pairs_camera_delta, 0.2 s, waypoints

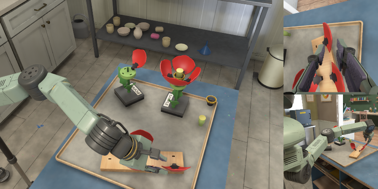R 56 213 768, 60 46 65, -26 89 -38, 26. Base. Camera 816, 0 -72 -70

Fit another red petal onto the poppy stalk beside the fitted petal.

position x=+8 y=+7 z=+7 rotation rx=+1.8 ry=-0.6 rz=-1.1 | base forward=+0 left=+0 turn_left=+0.0
